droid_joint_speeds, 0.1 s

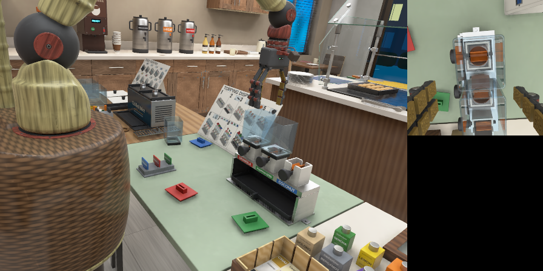R joints 17 28 17 82 0 53 -95, 653 -189 1096, 0 0 -100, 98 -20 -1, 102. Torso joints 333. Base. Camera -195 -728 1337, 67 65 -36, 72 -69 8

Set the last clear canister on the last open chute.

[-0.45, -0.09, 0.10, 0.15, -0.04, -0.16, 0.62, 0.22, 0.000, 0.000, 0.000, 0.00]
